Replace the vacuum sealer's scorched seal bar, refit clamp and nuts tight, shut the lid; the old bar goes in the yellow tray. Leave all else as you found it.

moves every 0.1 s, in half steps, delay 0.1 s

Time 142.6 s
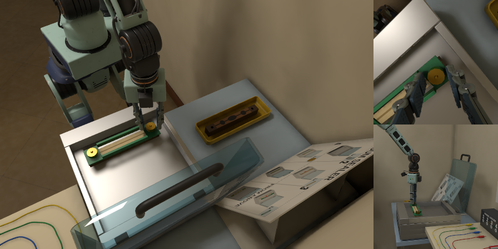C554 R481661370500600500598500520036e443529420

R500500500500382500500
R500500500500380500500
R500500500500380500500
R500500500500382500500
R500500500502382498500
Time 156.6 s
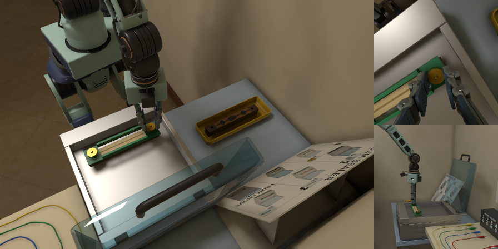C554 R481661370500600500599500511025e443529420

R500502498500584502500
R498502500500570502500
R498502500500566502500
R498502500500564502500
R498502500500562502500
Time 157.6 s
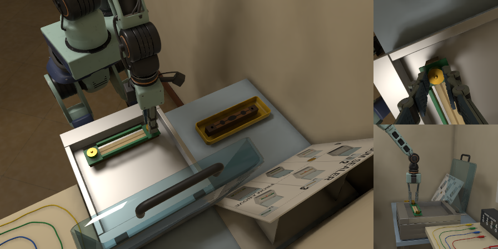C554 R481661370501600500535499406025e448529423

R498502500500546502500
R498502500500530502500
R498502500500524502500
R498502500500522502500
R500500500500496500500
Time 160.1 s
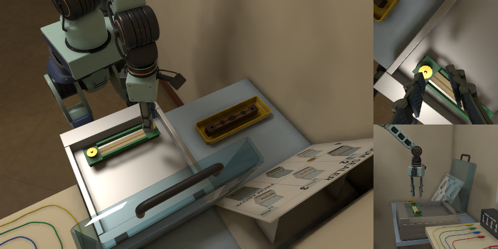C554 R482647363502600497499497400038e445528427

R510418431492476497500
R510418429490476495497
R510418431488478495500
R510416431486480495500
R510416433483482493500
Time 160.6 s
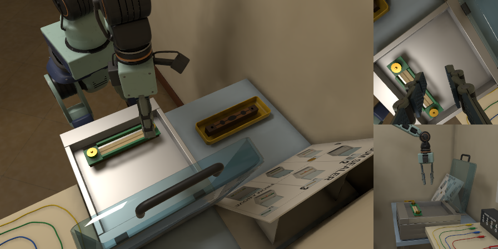C554 R484625344507599490520488403035e443527426

R509414435479482490500
R509412435477484490500
R511412435477486490500
R511412433477486492500
R509412433475486492500
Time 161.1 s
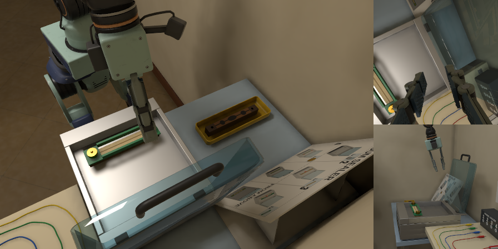C554 R486601326517595473533468411035e440527426

R509412435473486492500
R509414437475486492500
R513422437477488492500
R515436435480490494500
R523454434484492495500
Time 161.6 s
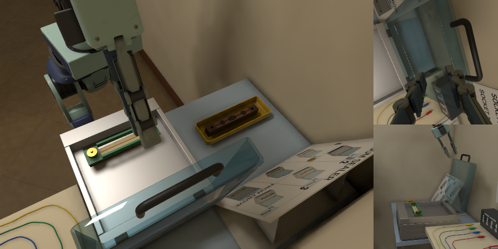C554 R489578308527585455541448425035e440528423

R531470434488496497500
R529488444492498497500
R523498460
R510500479
hold
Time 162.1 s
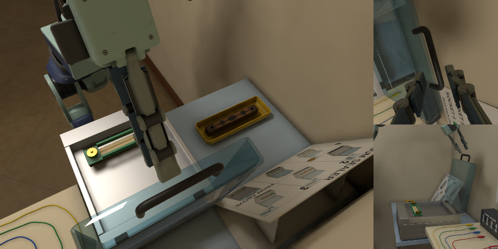C554 R495572294530582451542442430035e446533411

hold
hold
hold
R507522487
R514542473
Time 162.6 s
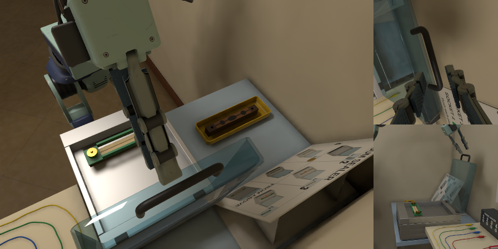C554 R495573294530581450542442430035e446534410

R519550469500502502500
R516542475500502502489
R509524487500500500500
R503508492500500498477
R500502498
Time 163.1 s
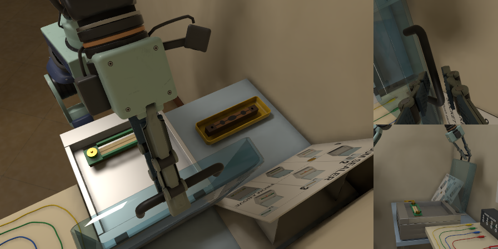C554 R499583288530582450542442430022e450538405

hold
R502498500498498502500
hold
R502498500500500500497
R502498500500500500500
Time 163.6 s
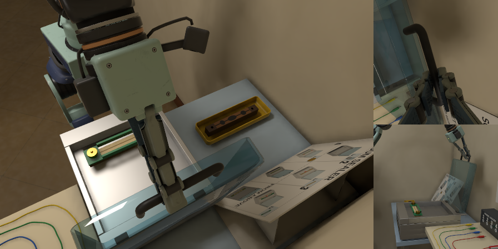C554 R499583288530582450542442430011e450537405

R500498504
R486492525507498507500
R470488554517498511500
R453486580527500516500
R444490596532500521500
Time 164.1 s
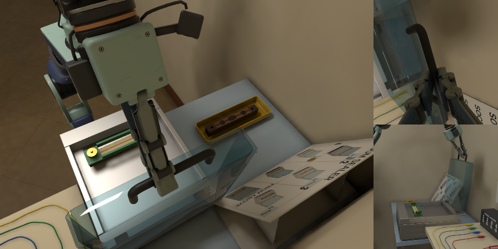C554 R494581295526587457544450425011e449537406

R440500599534498523500
R440508601536498523500
R440516599536500523500
R442522598536500523500
R442530598533498519500
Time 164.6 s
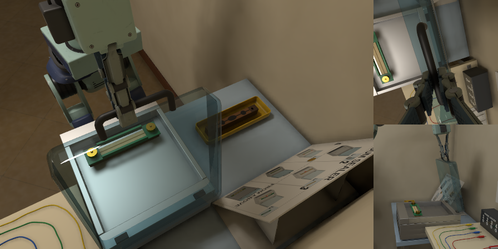C554 R479582321508599486550484415011e446533412

R442536596527500516500
R444544594525500516500
R447550588525500516500
R449558582525500514500
R451564578523500514500
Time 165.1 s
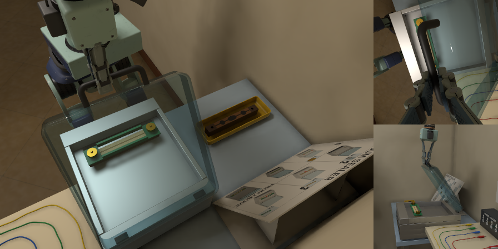C554 R464594346494599509551511415011e440528422

R454570575519500512500
R458574569513502507500
R461582565508502505500
R463586557
R466590553
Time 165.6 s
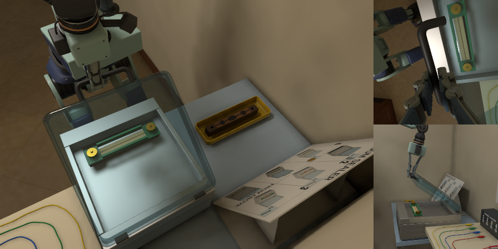C554 R453615365487597520550524417011e435525430

R470594546500502498500
R475598540496502496500
R477600534492502495500
R482598527490502495500
R484596521489502493500
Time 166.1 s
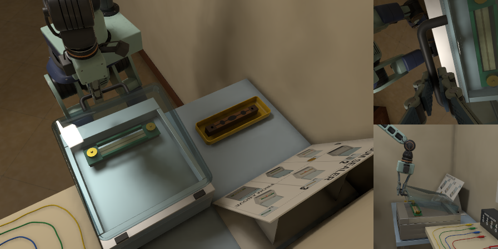C554 R445642377490598515551518416011e430524435

R489574513491502493500
R493552507492502495500
R496532504496502498500
R496518502498500498500
R496512502
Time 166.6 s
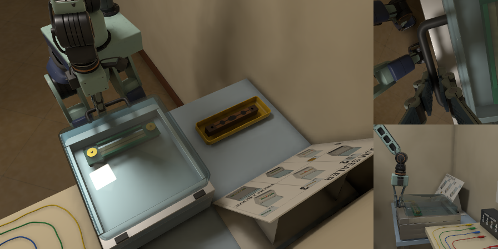C554 R444659380495600507551508415011e432524433

R496510502
R496508502502502500500
R498508502
R498506502
R498508502502502500518
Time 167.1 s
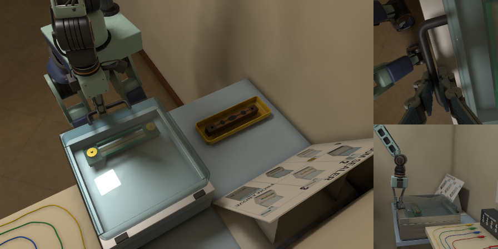C554 R444661380496600506552507415011e433525431

hold
hold
R500500498500500500500
hold
hold
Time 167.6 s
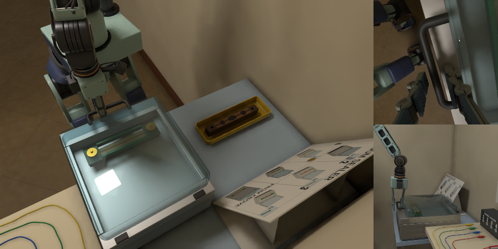C554 R443663381496600507551508414029e433525430

hold
hold
R502498498
R502498496
hold
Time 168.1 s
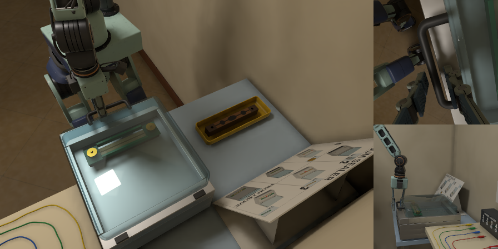C554 R443662381496600507551508414029e433525430

hold
R502472498502500502500
R502444498504500502540
R504430496506500502540
R508432495506500504540
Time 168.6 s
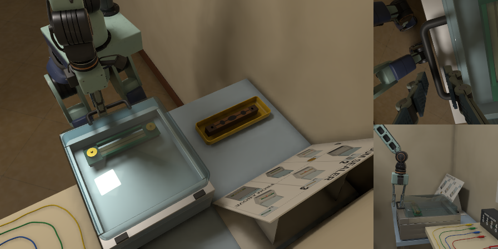C554 R444655380495600508551510414031e431524434

R525436488504500502540
R540436481504500502532
R550432474
R559426467
R561426469
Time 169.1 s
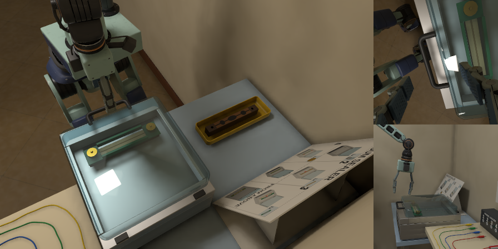C554 R453636375493599511550513415080e428523438

R557432470
R544448477
R529468486
R514484495
R504494498
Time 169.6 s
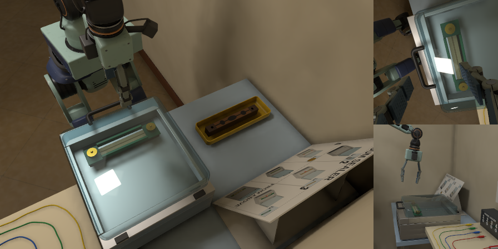C554 R464622369493599511550513415080e432524435

hold
hold
hold
hold
hold
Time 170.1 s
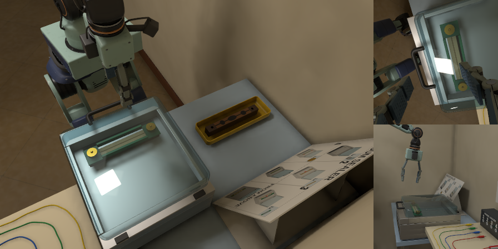C554 R464622369493599511550513415080e432524435

R498502502
hold
R500500500
hold
hold
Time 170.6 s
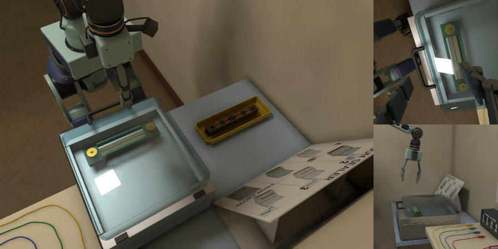C554 R464622369493599511550513415080e432524435

hold
hold
hold
hold
hold
